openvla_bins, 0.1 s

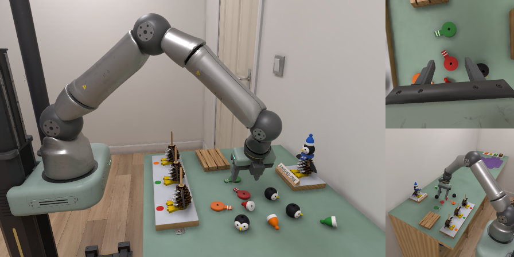R 161 148 787, -7 69 72, 99 -5 15, 62. Base. Camera 485, 0 -94 -35

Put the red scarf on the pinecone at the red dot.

128 136 132 128 128 128 144 128 128 128
